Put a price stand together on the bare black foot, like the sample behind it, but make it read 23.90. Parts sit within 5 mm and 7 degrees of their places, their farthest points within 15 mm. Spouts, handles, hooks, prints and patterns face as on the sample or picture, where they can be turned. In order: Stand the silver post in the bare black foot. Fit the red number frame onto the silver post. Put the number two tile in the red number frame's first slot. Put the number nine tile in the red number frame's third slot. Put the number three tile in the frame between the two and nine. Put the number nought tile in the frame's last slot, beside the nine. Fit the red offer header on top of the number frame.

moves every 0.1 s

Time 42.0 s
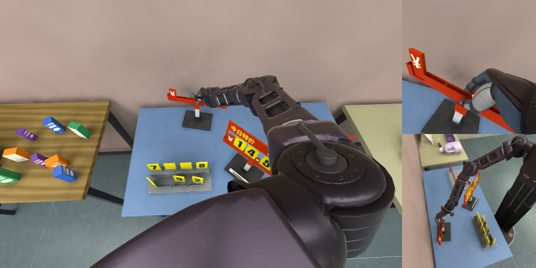C560 R498665398458590510514496599008t514528604i518549605m504548605r490562602l477564592e543582331

R500510498i499500501m500501501
R499511498i499498501m500502501
R499500500i498496500m499502501
Ri499492499m499499501
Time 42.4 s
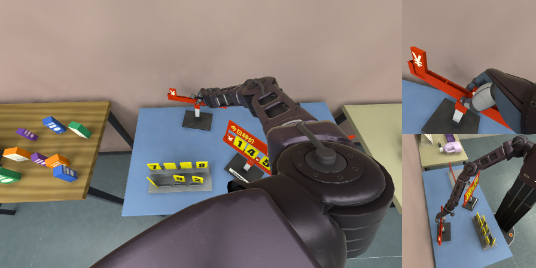C560 R498665398458590510514496599008t515532603i517553607m503552606r490562602l477564592e543582332

R499499501500500500500t498508498i499491498m499496500
Rt499507498m500494499
hold
hold
Rt499507498
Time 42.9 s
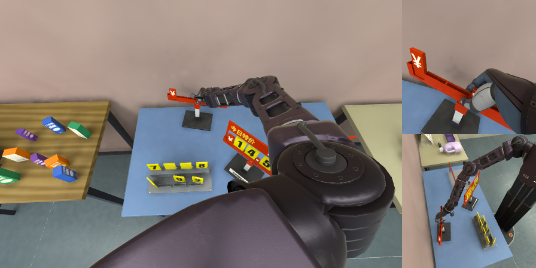C560 R498665397458590510514496599008t514530604i516551607m502551607r490562602l477564592e544582331

R500500498500499500500t499505499
R500500498500498500500
Rt498505499i500493498
Rt498505499i500494498m500497499
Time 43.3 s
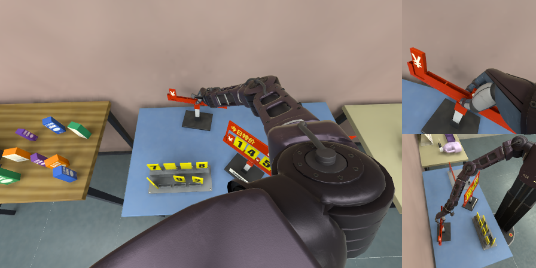C560 R498665397458590509512496599009t514529604i516550607m502550607r490562602l477564592e544582331

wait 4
Rt499503499i500497499m500499499
Rt500499500i500499500m500499500
Rt500498500i500502500m500502500r500502500l500502500
R499501499t500496500i500504500m500504500r500505500l500505500
Rt499490500i500513499m500510499r500510500l500509500
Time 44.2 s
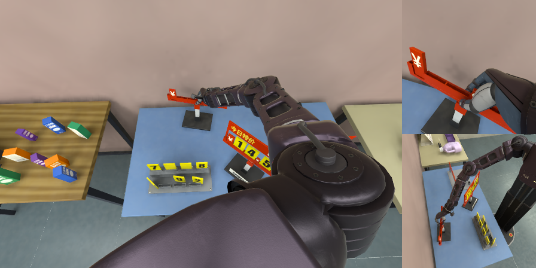C560 R498665397458590509512496599012t514527605i516551607m502550607r489564603l477566592e544582330

Rt499489500m501512499r500508500l501505500
Rt499494500i501507499m501508499r500502500l500502500
Rr500495500l500497500
Ri501499500r500492500l500494500
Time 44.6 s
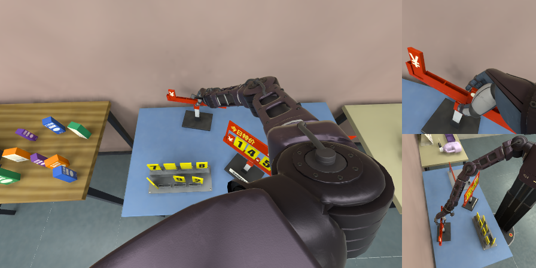C560 R498665397458590509512496599033t513517605i516563606m503562606r489571603l477572592e544582330

Ri501499500r500492500l499495500
Rl500496500
R500499499l500497500
hold
hold
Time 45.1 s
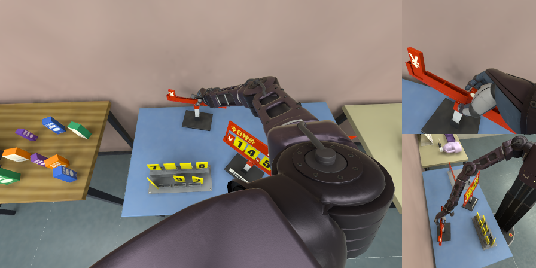C560 R498665397458590509512496599032t513517605i518562606m503562605r489562603l477564592e544582330

R499482499t500505499i500497499m501498499r500497500l500496500
R499466498t501518496i500490498m501494499
R500460494t500507498i500496499m500498499
R498464487t501519494i500489498m500494499e522470507
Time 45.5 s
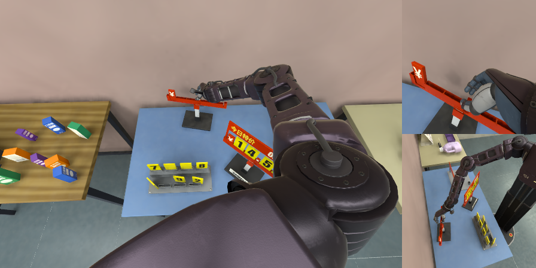C560 R498655396458590509512496599015t514529602i518555604m504558604r490559603l477561592e551574333

R494471474500500501500t499492502i500503501m500500501
R490480460500500502500
R488489450499500503500
R489496446499501503500
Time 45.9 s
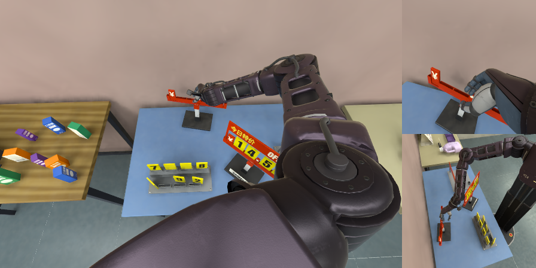C560 R495646383456589509513496599022t513523604i518557605m503558605r490559603l477560592e560568333

R491502444500501504500e514507492
R494505443500501504500e511510492
R498508442499501504500e511513490
R502510441499501504500e511516488
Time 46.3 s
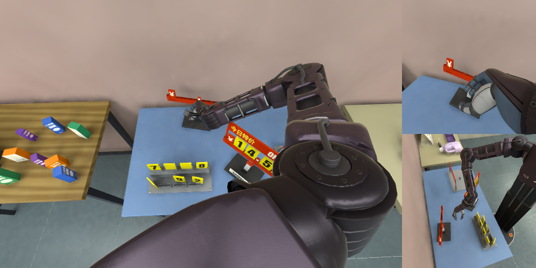C560 R493648360452587510515497599024t512521604i518558605m503558605r490559603l477560592e565572329

R506511442500501504500e510517487
R509513443500501504500e512521483
R512516444499501504500e517527475
R515517445499501504500e520530468
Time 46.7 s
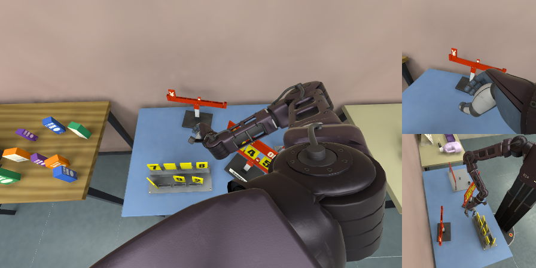C560 R496653337447584510517499599024t512521604i518558605m503558605r490559603l477560592e570581322

R517517447500501503500e521528465
R517517449500501503500e520526463
R516517454500501503500e518521464
R515516460e516516466
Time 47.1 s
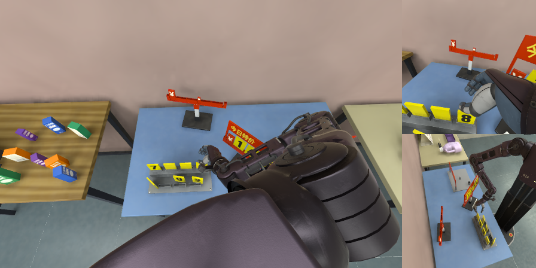C560 R503660317444582511519500598024t512521604i518558605m503558605r490559603l477560592e578592308

R514514467500500501500e514512471
R512512473e511508476
R509509480e508505482
R506506486e506503487
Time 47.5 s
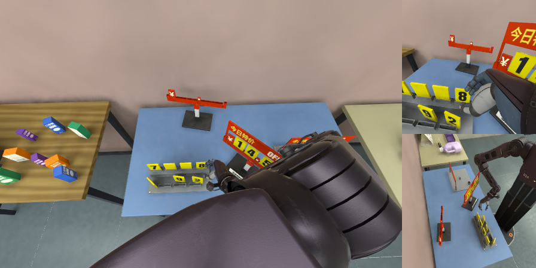C560 R508665306443581511519500598024t512521604i518558605m503558605r490559603l477560592e582596298

R502503493
R500501498
hold
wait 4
R498501501
